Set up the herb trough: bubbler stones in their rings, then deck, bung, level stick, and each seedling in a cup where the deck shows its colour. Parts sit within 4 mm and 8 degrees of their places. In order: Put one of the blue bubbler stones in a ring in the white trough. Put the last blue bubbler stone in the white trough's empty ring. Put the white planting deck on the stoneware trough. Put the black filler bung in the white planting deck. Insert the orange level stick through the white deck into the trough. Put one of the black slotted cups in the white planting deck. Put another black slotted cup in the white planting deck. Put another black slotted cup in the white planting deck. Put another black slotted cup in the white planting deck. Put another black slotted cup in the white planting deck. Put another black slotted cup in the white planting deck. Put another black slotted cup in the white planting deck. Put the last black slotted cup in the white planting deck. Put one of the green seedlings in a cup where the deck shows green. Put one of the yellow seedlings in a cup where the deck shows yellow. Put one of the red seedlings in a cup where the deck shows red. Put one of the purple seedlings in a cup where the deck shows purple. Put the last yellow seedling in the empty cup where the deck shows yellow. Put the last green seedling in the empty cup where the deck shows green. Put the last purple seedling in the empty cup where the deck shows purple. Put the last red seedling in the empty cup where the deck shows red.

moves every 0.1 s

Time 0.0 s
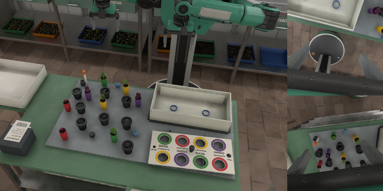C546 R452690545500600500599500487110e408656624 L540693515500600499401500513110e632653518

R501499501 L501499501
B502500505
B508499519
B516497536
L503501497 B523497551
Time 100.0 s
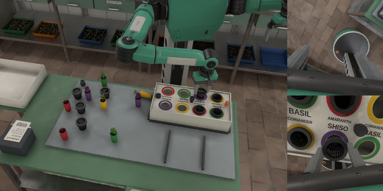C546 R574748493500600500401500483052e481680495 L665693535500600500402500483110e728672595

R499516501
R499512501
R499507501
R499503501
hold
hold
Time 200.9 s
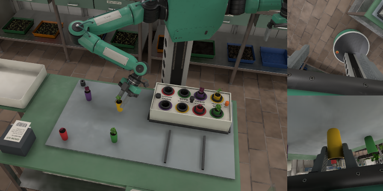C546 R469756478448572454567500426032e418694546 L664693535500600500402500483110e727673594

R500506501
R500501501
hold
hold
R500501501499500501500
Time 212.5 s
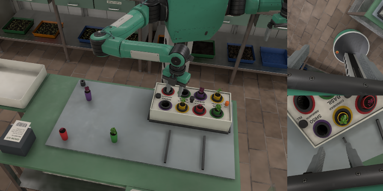C546 R532722465500600500585500447046e451681508 L665693535500600500402500483110e727673594

R450510479
R452513480
R453515481
R452515480
R451515480499501499500e484503514
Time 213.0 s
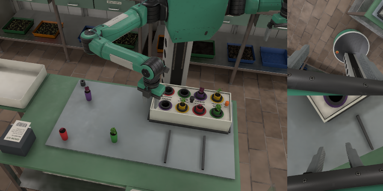C546 R505729453499600500585501447046e439686517 L664693535500600500402500483110e727673594

R451515480
R453515480
R454515480
R454515481
R458515482
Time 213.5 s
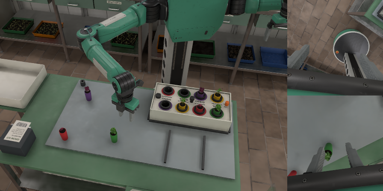C546 R478738441500600500585500447046e433688523 L664693535500600500402500483110e727673594

R464515485
R472514489
R484512494
R494510498
R498505500
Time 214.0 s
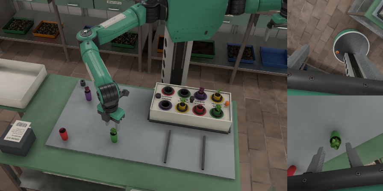C546 R465746436500600500585500447046e433691524 L664693535500600500402500483110e727673594

hold
hold
hold
R501499501
R502499501
R502499501
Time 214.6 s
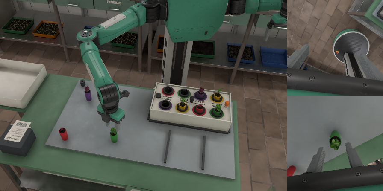C546 R466747436500600500585500447046e433691524 L664693535500600500402500483110e727673594

hold
R501499501
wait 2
R500500501
R499503501
R499509501
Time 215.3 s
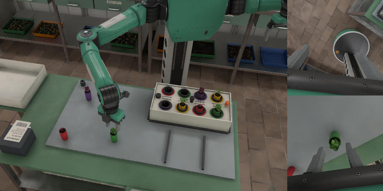C546 R466748436500600500585500447046e433691523 L664693535500600500402500483110e727673594

R500515501
R500519501
R500520501
R500517501
R500512501
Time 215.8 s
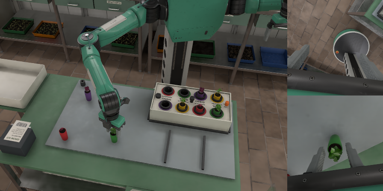C546 R466758436500600500585500447046e434694523 L664693535500600500402500483110e727673594

R500507501
R501503501
hold
hold
R500499501500500500484
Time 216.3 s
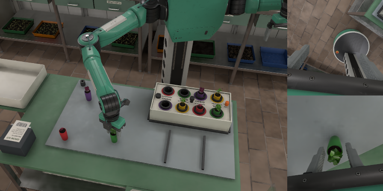C546 R466760436500600500585500447044e434695523 L664693535500600500402500483110e727673594

hold
hold
hold
hold
R500499501500500500497
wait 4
R499499501
hold
hold
hold
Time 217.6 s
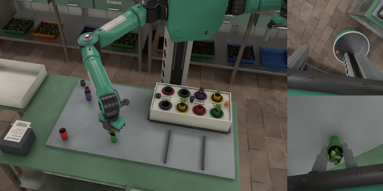C546 R465760436500600500585500447032e434695523 L664693535500600500402500483110e727673594

R502490503
R506481506
R515474512e497488502
R525472519
R533472525
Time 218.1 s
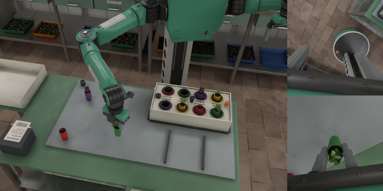C546 R470752439500600500585500447032e432691525 L664693535500600500402500483110e727673594

R537475528
R540477529
R540479529
R541481529
R542482530
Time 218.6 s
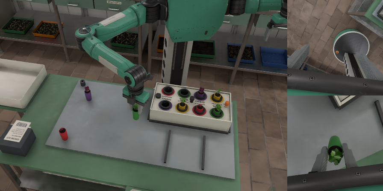C546 R494738455500600499585500447032e432688525 L664693535500600500402500483110e727673594

R542485531
R542487531
R542489531501500500500e514494485
R543491531
R543494531500500500500
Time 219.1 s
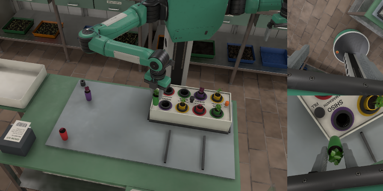C546 R518731472500600500585500447032e438686519 L664693535500600500402500483110e727673594

R543496531
R543498531
R542500531
R541502530
R538503528500499500500e530498480
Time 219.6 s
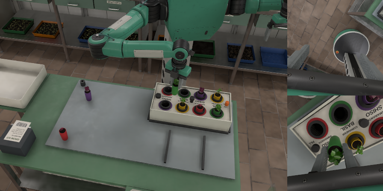C546 R542731489500600500585500447032e451686508 L665693535500600500402500483110e727673594

R531504523
R524505518500500500500
R513508511
R505509505
hold
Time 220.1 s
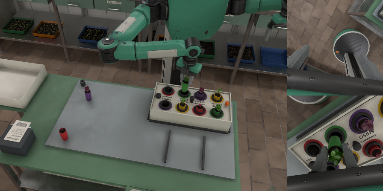C546 R553735497499600500585500447032e461687502 L665693535500600500402500483110e727673594

R499501501
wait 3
R499499501
hold
R498499501
hold
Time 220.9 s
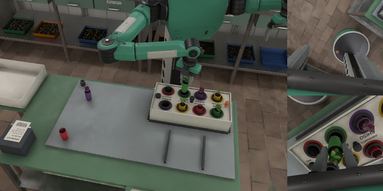C546 R553735497500600500585500447032e461687502 L665693535500600500402500483110e727673594

hold
hold
R500503500
R500507499
R500512500
R500516501
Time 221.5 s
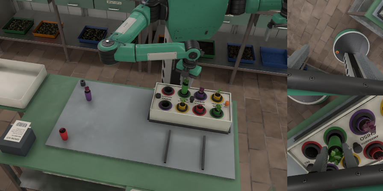C546 R553739496500600500585500447032e461689502 L665693535500600500402500483110e727673594

R499520501
R499521501
R499517501
R499514501
R499508500
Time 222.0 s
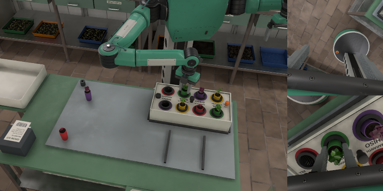C546 R553749497500600500585500447032e461695503 L665693535500600500402500483110e727673594

R499504501
hold
hold
R499499500
hold
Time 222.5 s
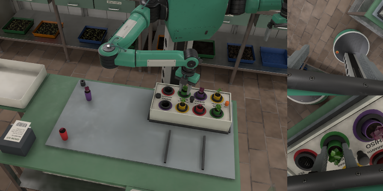C546 R553750496500600500585500447032e461695503 L665693535500600500402500483110e727673594

hold
hold
R499499502500500500510
hold
hold
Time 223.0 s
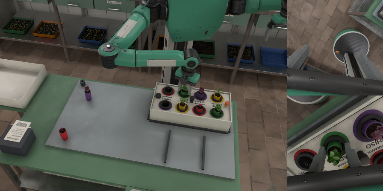C546 R553750496500600500585500447042e461695503 L665693535500600500402500483110e727673594

R500492501
R499483501
R498470501
R497458501
R491455502
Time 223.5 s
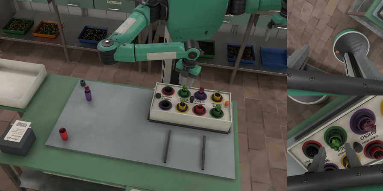C546 R552735496500600500585500447042e460689503 L665693535500600500402500483110e727673594

R483456502
R473464503
R465473503
R456485503e463493526
R449495504500500500504
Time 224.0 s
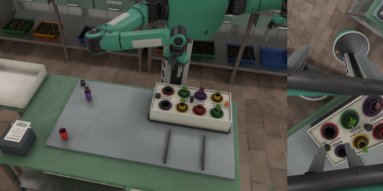C546 R534720497500600499585500447042e446681512 L665693535500600500402500483110e727673594

R446504504
R446509504
R446511504
R447510503
R447510503
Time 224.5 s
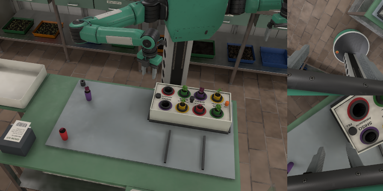C546 R504725499500600499585500447046e423685537 L664693535500600500402500483110e727672594

R447510504500500500500
R447511504
R447511503
R447510503500500500500
R448510504
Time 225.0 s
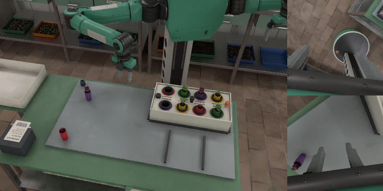C546 R474731500500600500585500447046e410685565 L664693535500600500402500483110e727672594

R447510503
R447510503e493497537
R448510503e495499533
R447511503500500500500e497499529
R449511503e498498526
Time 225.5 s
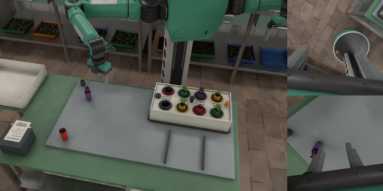C546 R444738502500600500585500447046e407683586 L664693535500600500402500483110e727673594

R452511504e500497519
R458512503e500498513
R466512502
R480510501
R492510502
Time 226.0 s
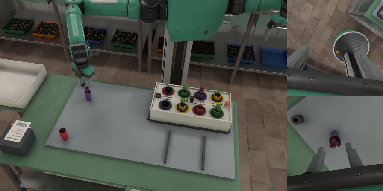C546 R425745502500600500585500448046e407682593 L664693535500600500402500483110e727673594

R498506501
R500502501
hold
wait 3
R501498501
R502498501
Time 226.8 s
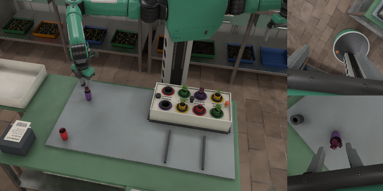C546 R425746503500600500585501447046e407682593 L664693535500600500402500483110e727673594

hold
hold
hold
R500501500
R500503499
R500509500
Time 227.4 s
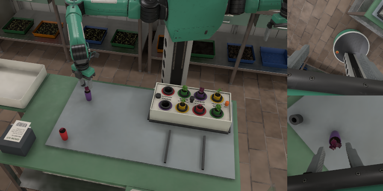C546 R425747502500600500585500448046e407682593 L664693535500600500402500483110e727673594

R500515501
R501519501
R501520501
R500517501
R500512501499501500500
